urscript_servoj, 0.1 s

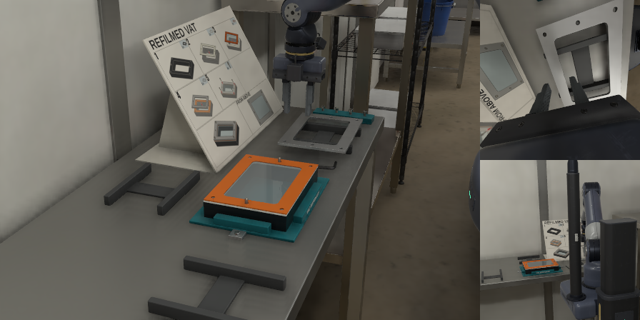R joints 14 47 75 0 58 76, 564 -123 931, 1 0 -100, -100 0 -1, 40. Torso joints 533. Base. Camera 220 1150 1382, 33 -85 -40, -94 -35 -1
servoj([0.2420, 0.8241, 1.3037, 0.0054, 1.0068, 1.3215])
rq_move(163)
set_torso([0.533])
set_base([0.000, 0.000, 0.0000])

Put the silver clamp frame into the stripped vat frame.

servoj([0.2397, 0.8474, 1.3025, 0.0054, 0.9852, 1.3236])
